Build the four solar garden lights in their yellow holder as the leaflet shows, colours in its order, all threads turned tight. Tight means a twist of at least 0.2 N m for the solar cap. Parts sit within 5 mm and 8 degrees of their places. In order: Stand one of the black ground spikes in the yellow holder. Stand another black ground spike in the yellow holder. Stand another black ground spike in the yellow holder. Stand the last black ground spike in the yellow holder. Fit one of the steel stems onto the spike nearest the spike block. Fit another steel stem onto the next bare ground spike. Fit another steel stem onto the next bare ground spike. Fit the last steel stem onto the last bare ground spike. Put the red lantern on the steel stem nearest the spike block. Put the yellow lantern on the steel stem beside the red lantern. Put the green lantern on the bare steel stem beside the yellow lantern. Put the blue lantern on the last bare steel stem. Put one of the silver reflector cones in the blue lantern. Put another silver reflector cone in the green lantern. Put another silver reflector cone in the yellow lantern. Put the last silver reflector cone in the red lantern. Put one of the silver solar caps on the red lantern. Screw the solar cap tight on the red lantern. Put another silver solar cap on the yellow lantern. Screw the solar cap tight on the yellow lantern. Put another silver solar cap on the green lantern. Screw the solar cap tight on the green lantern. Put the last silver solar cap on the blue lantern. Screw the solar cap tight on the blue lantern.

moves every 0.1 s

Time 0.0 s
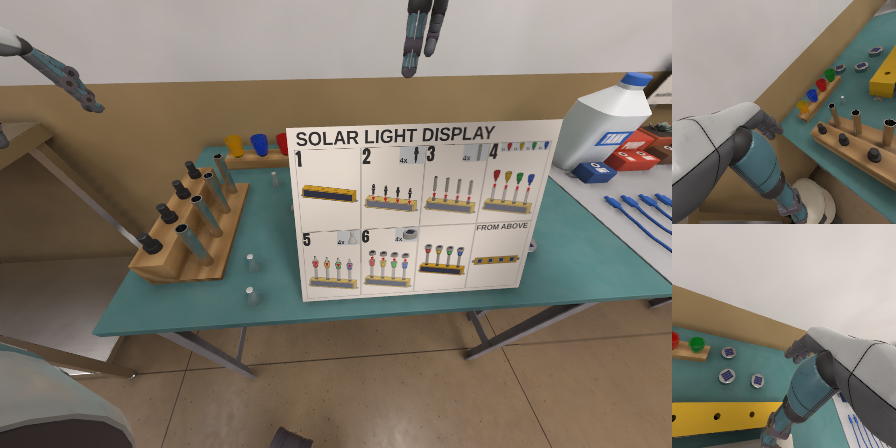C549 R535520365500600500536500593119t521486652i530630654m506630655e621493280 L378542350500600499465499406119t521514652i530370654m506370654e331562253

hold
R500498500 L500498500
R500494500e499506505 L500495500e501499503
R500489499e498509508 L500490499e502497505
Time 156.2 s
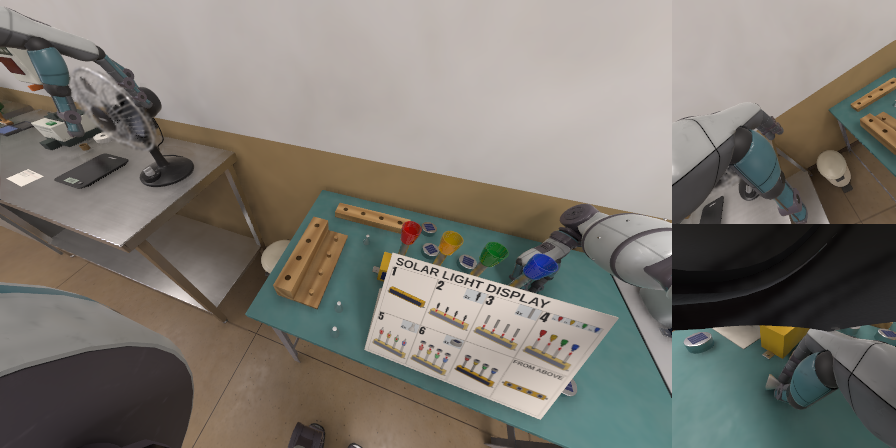C549 R655666331500588453400500500000t522545653i524571655m509554591e643574270 L387548372501600499465500406119t521514652i530370654m506370654e343577282

Rt500505499i501495499m500500496
Ri500496499m500500496
Rm500500496
Rm500500497
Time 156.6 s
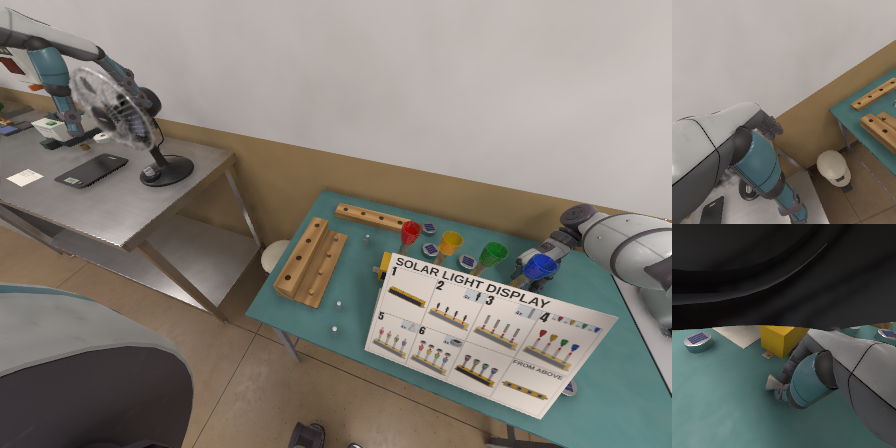C549 R655665332500588453400500500000t522545654i524571655m509554586e643574270 L387548372501600499465500406119t521514652i530370654m506370654e343577282

Rm500501498
hold
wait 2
R500499500
R500497500
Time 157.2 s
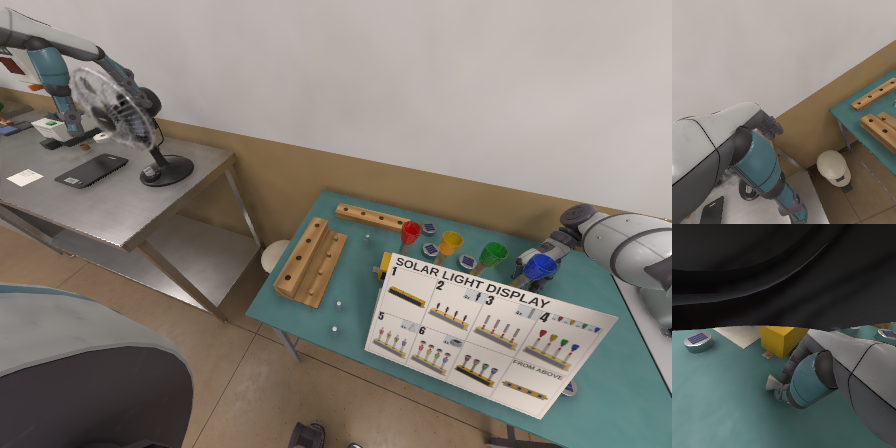C549 R655665331500588453400500500000t521545654i524571655m509555584e643574270 L387548372501600499465500406119t521514652i530370654m506370654e343577282

R500494500
R500492500t501504499i501496499
R500494500t500502499
Rt500502499i500497499m500500499
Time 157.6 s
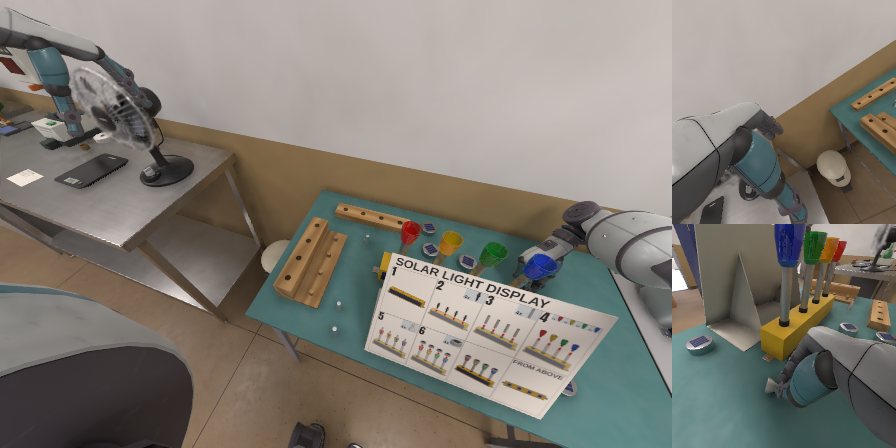C549 R654663332500588453400500500000t522549653i525567654m509555584e644572269 L387548372501600499465500406119t521514652i530370654m506370654e343577282

Rt499499501i499502501m500500509
Rt499502501i500498501
hold
Rt500502499i500497499m500500502
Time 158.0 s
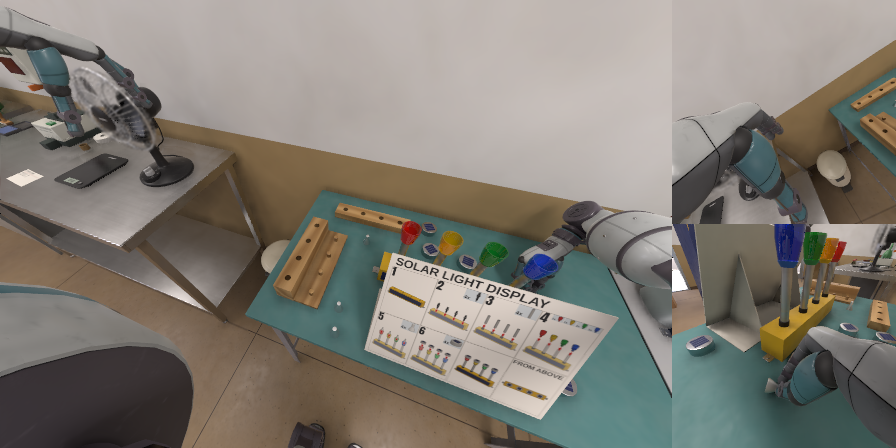C549 R654663332500588453400500500000t521549654i525567656m509555593e644572269 L387548372501600499465500406119t521514652i530370654m506370654e343577282

Rt501507498i501493498m500500498
Rt501505499i501495499m500499496
hold
Rm500500496
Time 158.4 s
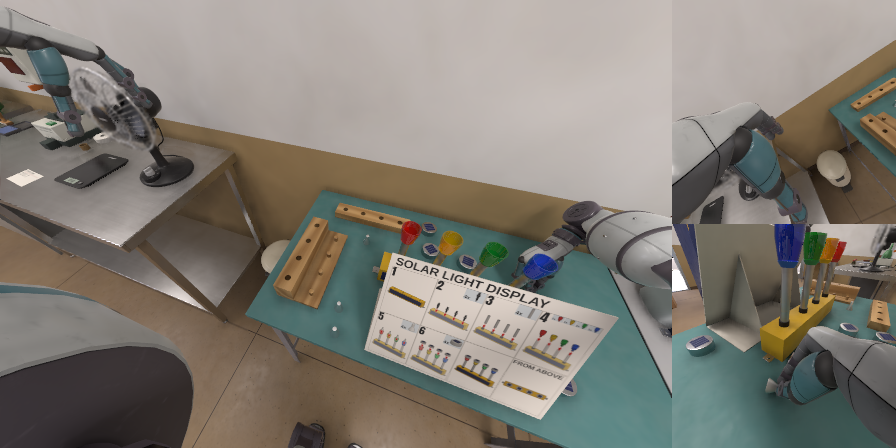C549 R654663332500588453400500500000t521550654i525566656m509554590e644573269 L387548372501600499465500406119t521514652i530370654m506370654e343577282

Rt500503499i500497499
Rt500503499i500498499m500500501
Ri500499500m500500503
Rt500503499i500501500m500500504
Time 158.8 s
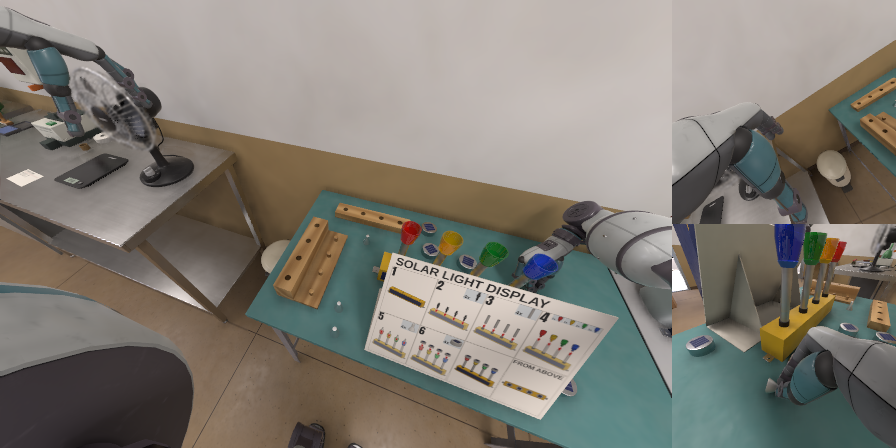C549 R654663332500588453400500500000t521548654i525564655m509554590e644573269 L387548372501600499465500406119t521514652i530370654m506370654e343577282

Rt500503499m500500503
hold
hold
Rt500503499m500500501
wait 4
Rt500503499i500503501
hold
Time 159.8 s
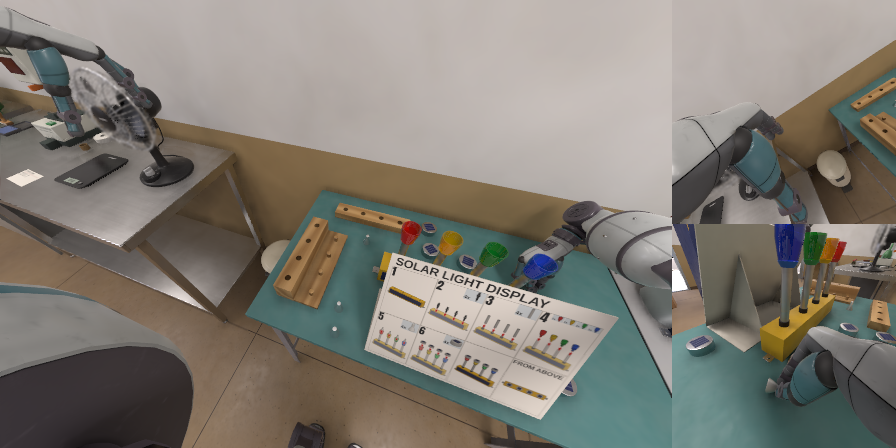C549 R654663332500588453400500500000t521548654i525565655m509554593e644573269 L387548372501600499465500406119t521514652i530370654m506370654e343577282

hold
Rt501505499i501497499m500500499
Rt501508497i501492497m500500497
Rt501511496i501489496m500499496
Rt501506498i501494498
